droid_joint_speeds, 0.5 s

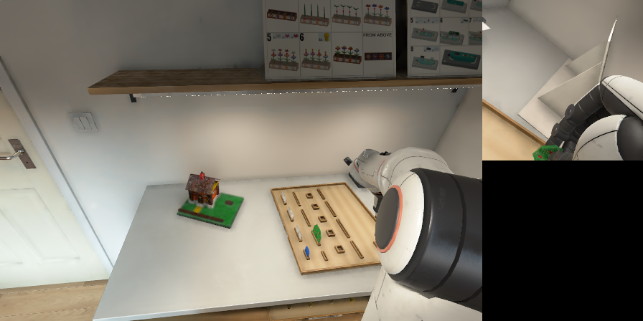R joints 29 8 112 -64 54 74, 498 -377 132, 1 -8 -100, 6 -100 8, 0, tips 22 58 176, 34 76 178, 10 77 177, -14 59 81, -31 59 74. Torso joints 417. Base. Camera 30 147 705, 84 -7 -54, -9 -100 0

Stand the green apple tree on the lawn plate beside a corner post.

[-0.39, -0.14, 0.04, 0.05, 0.08, -0.12, 1.00, 0.000, 0.000, 0.000, 0.000, 0.000, 0.000, 0.000, 0.000, 0.000, -0.001, 0.003, -0.002, 0.000, 0.000, 0.000, 0.000, 0.000, 0.000, 0.000]
